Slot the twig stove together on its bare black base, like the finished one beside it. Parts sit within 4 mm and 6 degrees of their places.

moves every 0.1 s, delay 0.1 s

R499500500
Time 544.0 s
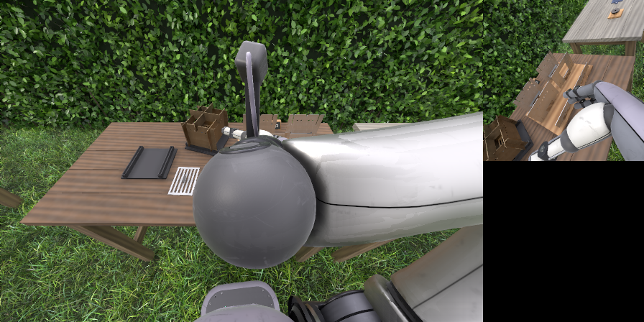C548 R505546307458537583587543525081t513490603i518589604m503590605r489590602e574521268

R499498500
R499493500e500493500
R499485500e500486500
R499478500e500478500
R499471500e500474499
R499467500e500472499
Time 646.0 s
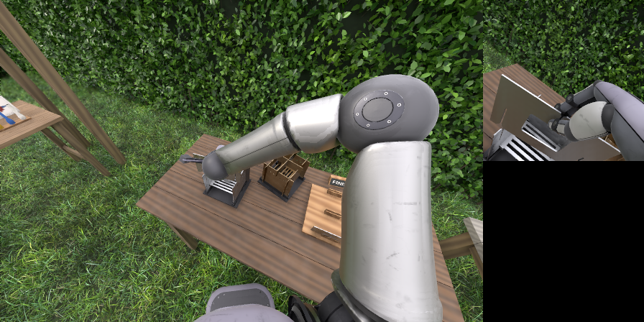C548 R478608346469592526534485593000t513532604i520542605m506542606r491536547e540527291

hold
hold
R500499499500502499500
R500499499499503499500
R499500499498505498500
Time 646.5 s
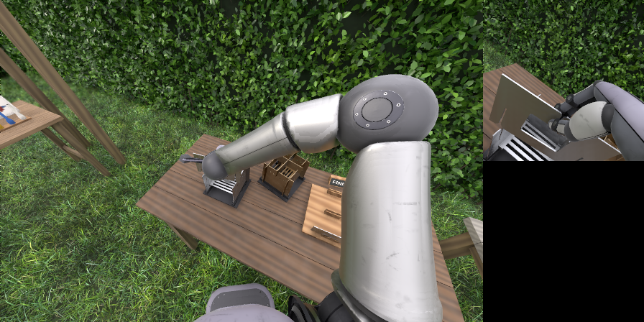C548 R478608346470592526536485592000t513532604i520542605m506542606r491536547e539527291

R498500500498506498500
R498500500498506498500
R497500499498506498500
R498500499498506498500
R498500499498506498500
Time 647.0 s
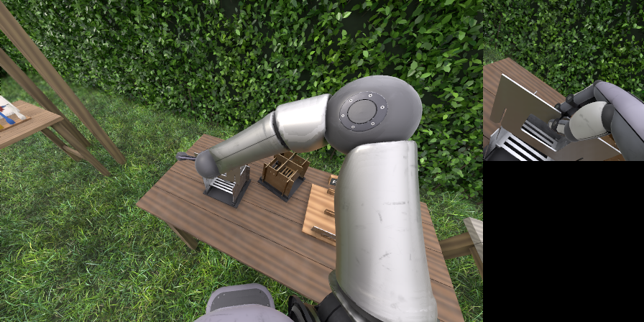C548 R478609347475593525543487590000t513532604i520542605m506542606r491536547e536527291

R499502499499505498500
R499505499
R500507499
R500508499
hold
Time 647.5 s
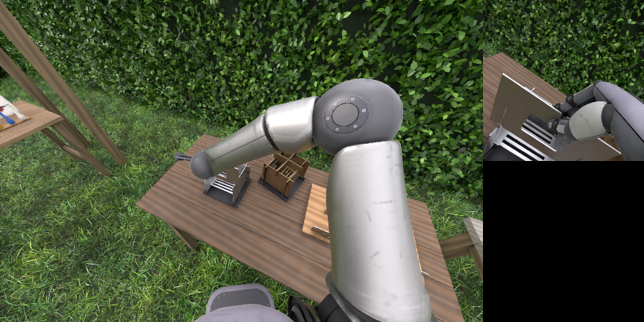C548 R478611347478594525547488587000t513532604i520542605m506542606r491536547e533528292

R499502499
hold
hold
hold
R500507499499500500500
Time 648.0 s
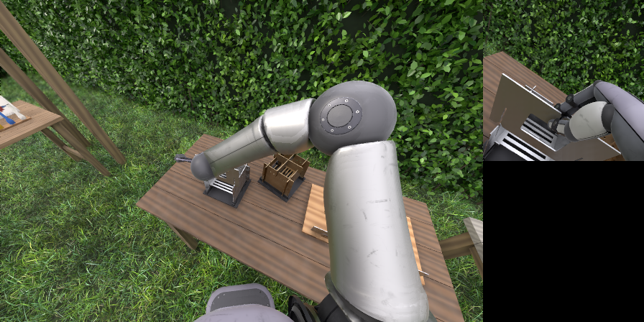C548 R478612347478594525547488587000t513532604i520542605m506542606r491536547e532529293

R500515499499500499500
R500525499
R500531499
R500534498
R500534498
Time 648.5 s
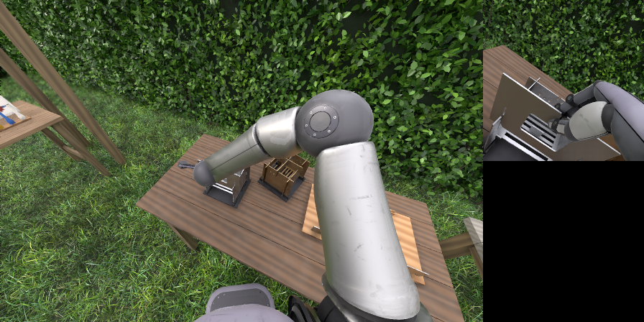C548 R478621347479595524547488587000t513532604i520542605m506542606r491536547e530533295

R500533499
R499530499
R499524499
R500517499
R500512499
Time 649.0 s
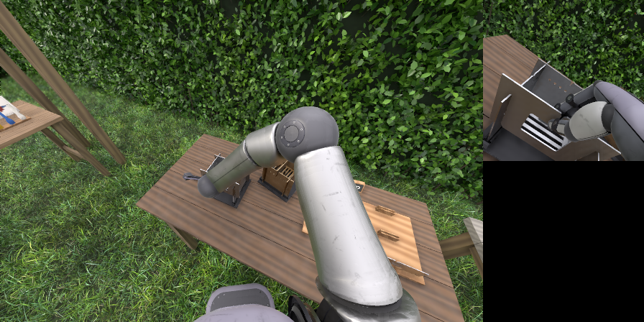C548 R478634347479595524547488587000t513532604i520542605m506542606r491536547e525541299

R500509498
R500507498
R500505499
hold
hold
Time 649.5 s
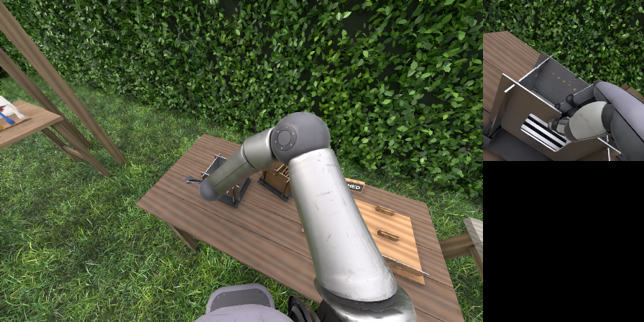C548 R478638347479595524547488587000t513532604i520542605m506542606r491536547e524544301

hold
Rt502507498i499497499m499496498
Rt499500500i500499500m500499500
R499498499t500499500i500501500m500502500
R499496499t500497500i501505501m500503500
R499488499t500497499i500503499m500504499
R502479498t500493500i501511500m500510500r500499502
